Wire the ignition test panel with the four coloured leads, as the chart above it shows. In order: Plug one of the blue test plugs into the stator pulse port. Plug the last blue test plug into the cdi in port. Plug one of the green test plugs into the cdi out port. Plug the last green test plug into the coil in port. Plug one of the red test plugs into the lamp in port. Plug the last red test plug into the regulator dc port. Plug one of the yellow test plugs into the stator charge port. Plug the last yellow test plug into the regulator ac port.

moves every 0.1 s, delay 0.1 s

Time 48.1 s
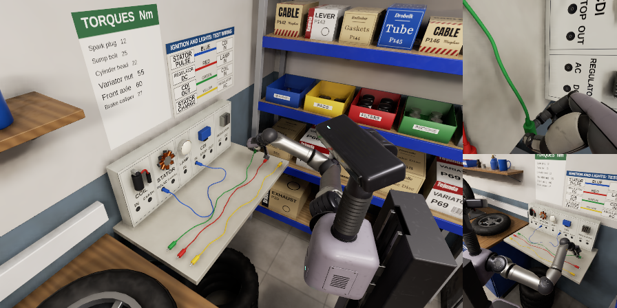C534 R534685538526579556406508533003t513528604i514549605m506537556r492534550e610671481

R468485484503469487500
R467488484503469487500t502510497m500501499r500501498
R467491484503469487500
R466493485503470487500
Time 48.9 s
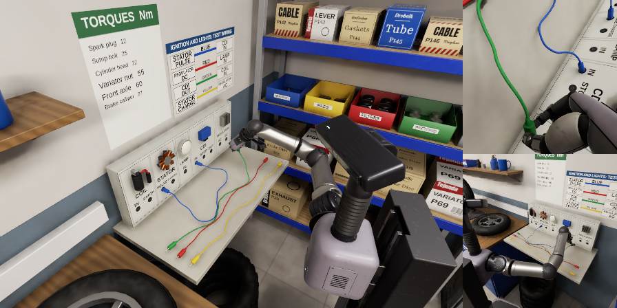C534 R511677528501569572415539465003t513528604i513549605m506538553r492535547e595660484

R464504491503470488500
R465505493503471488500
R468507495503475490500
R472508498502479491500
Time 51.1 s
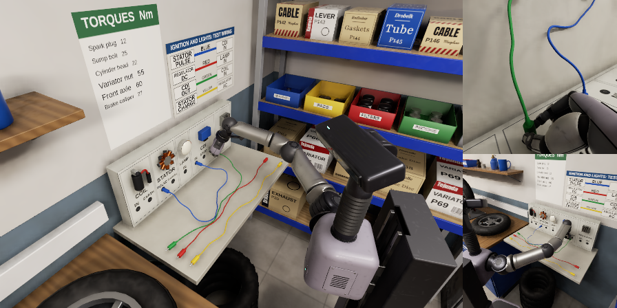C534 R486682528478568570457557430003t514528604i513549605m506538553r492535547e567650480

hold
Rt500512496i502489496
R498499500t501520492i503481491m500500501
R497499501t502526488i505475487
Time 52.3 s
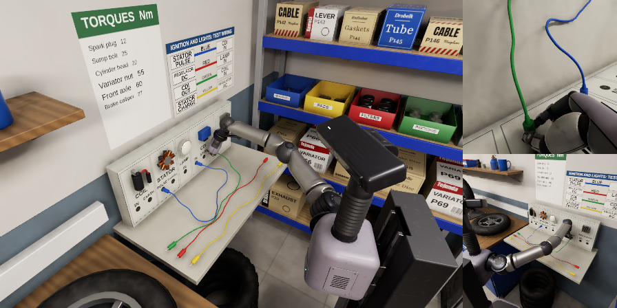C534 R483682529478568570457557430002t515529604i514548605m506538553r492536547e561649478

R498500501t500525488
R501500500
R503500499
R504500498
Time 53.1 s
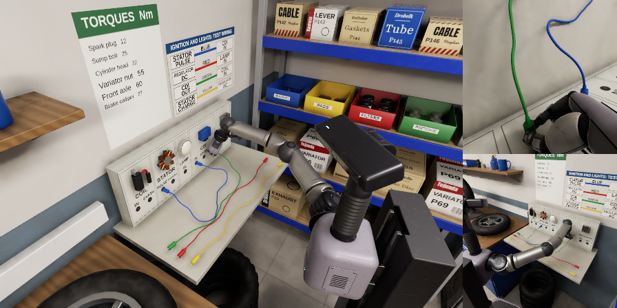C534 R483682529477568570457557430002t514529604i513549605m506538553r492536547e564649479

hold
Rt501516494i503484493
R501499499t500503499i500497499
R501498498t500499500i500501500
Rt500498500i500502500
R502494495t500497500i500503500
R502489491t500494500i500506500m500500501r500499501
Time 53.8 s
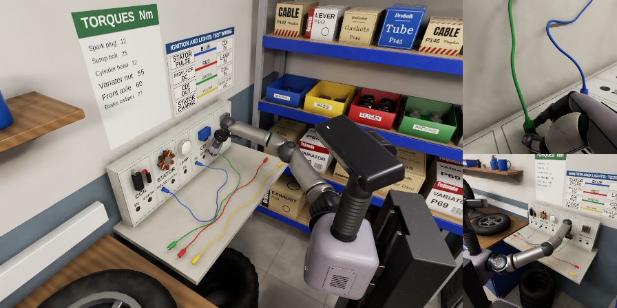C534 R484682529478568570457557430006t513526604i513552605m506538553r492536547e564649479

R501482481t500494500i500506500m500500502r500499504e507498502
R499477470m500498506r500498505
R496475454m499499507r500498505
R493476442499501500500m499499506r500499504
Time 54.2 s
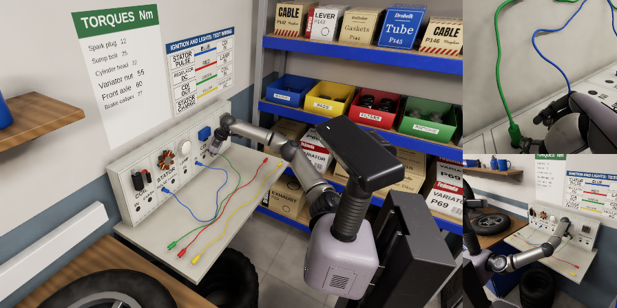C534 R484677522478568570456557430014t513521604i513558605m506536557r492534551e566648479

R490480433496504501500t499500501m500500504r500500503
R487484432491509502500m500500502
R486488434486515503500m500501501e491492495
R486491438483519504500e488493494
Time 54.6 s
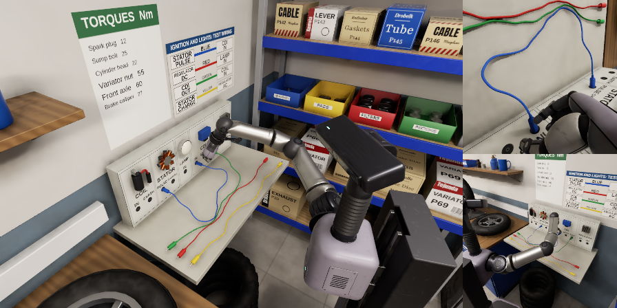C534 R480670499481572567451552430014t512520605i513558605m505536562r492534555e568644479

R487494441480521504500e488494494
R487496443479522504500e489495494
R487497446479523505500e490496495
R488499448479523505500e491497496
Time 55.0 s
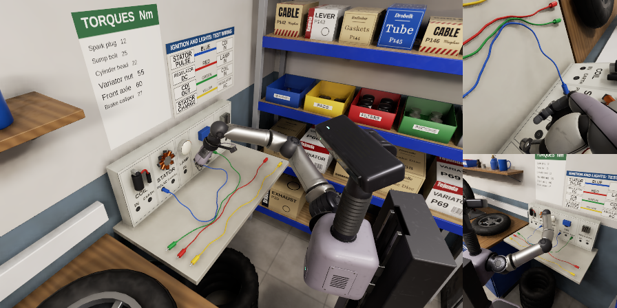C534 R476668479493585552432534435014t512521605i513558605m505537562r492534555e564642476

R488500450479523505500e493498496
R489501451478523505500e494499497
R489502452478524505500e494500497
R489503454478524505500
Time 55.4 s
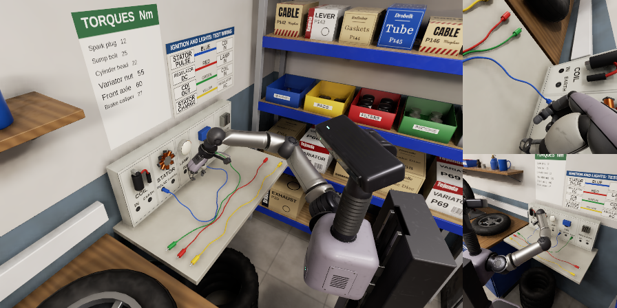C534 R472669461499595531414515451014t512521605i513558605m505537562r492534555e561641475

R489504456478524505500
R490505457478524505500
R490506458478524505500
R491508458478524505500
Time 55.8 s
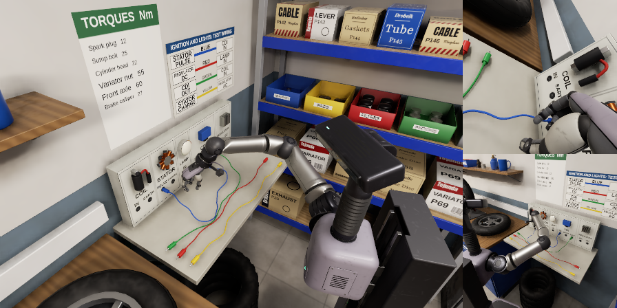C534 R468671445499600505403500476014t512521605i513558605m505537562r492534555e560641474

R491509460478524505500e496502499
R492510461478524505500e495503499
R492512463478525505500e495503499
R493513464478525505500e493502497
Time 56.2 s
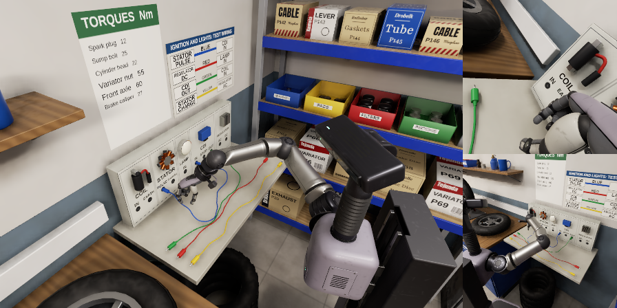C534 R464674430491598481401492506014t512521605i513558605m505537562r492534555e558641473

R493515465478525505500
R494517467477525506500
R494520470478524506500
R496522473478523505500
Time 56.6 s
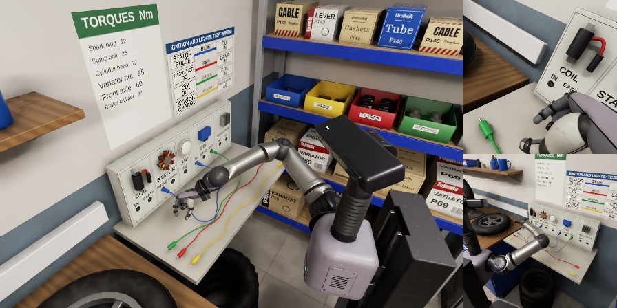C534 R461680418476589461408491538014t512521605i513558605m505537562r492534555e555641472

R497522479481521504500
R498520485484518504500
R499516491489513503500
R500512496492508502500
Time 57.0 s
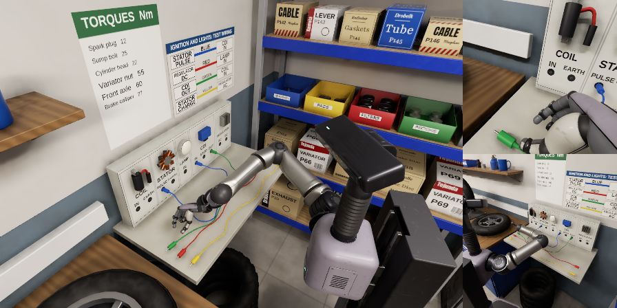C534 R459687411461577450420498560014t512521605i513558605m505537562r492534555e551645470

R500507498496504501500
hold
hold
hold
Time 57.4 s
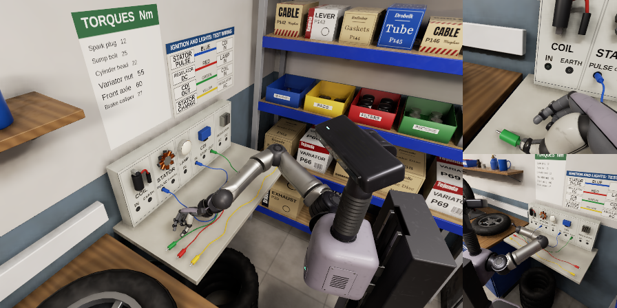C534 R459689411457574448423500564014t512521605i513558605m505537562r492534555e550647470

hold
hold
R501500499
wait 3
R497501494
R494504489
R490509484
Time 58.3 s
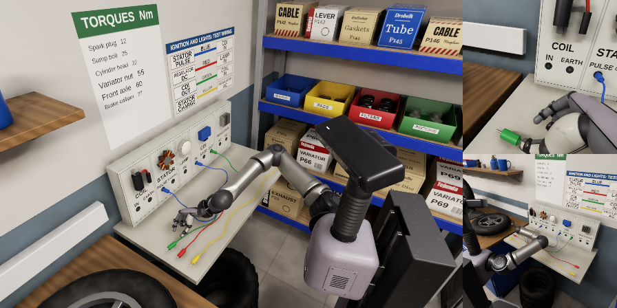C534 R459690410457574448423500564014t512521605i513558605m505537562r492534555e549647470

R488513482
R490516485
R493517490e488511493
R497513495500500500500
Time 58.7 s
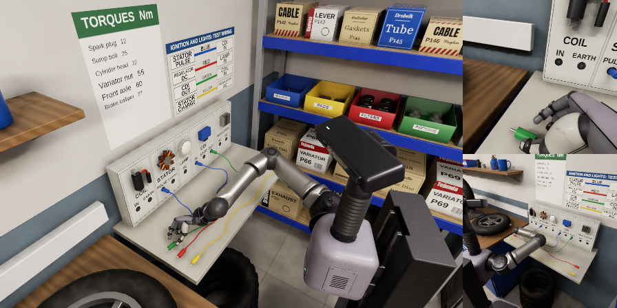C534 R455695405457574449423500564014t512521605i513558605m505537562r492534555e544648466

R499509497t500506500i499496500
Ri499495500
R500502498t500507500i500495500
Rt500506500i501494500
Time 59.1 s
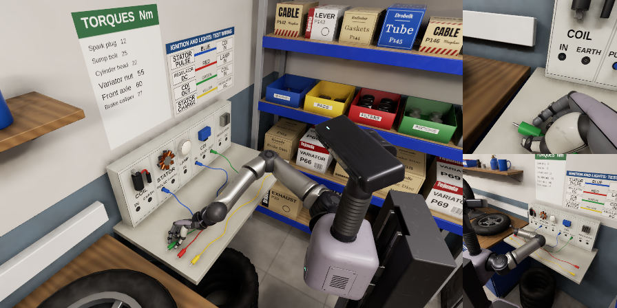C534 R455698404457574448423500564008t512525605i513555606m505537562r492534555e542651465

R499500498t500506500i501494500
Rt500503500
Rt500506498i500495498
Rt501510496i501491496m500500498r500500498
